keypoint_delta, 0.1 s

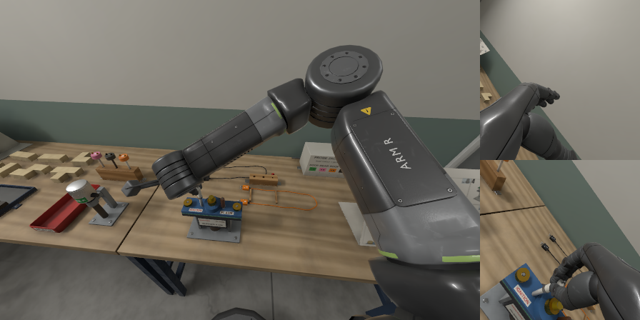R -133 388 332, 9 99 13, -25 -10 96, 0, tips 18 39 123, 23 49 124, 5 58 126, -10 43 56, -22 42 51. L -263 -18 188, 50 8 86, 84 19 -50, 96, tips 15 12 123, 21 -106 124, 4 -106 125, -13 -107 122, -28 -104 102. Base. Head -15 38. Camera 1430, 0 63 78, 100 -1 0

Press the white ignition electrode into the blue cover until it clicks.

R500505499500499502500499502t498509497i500499499m500489495r500499500l500500500 L500500500 B500500500
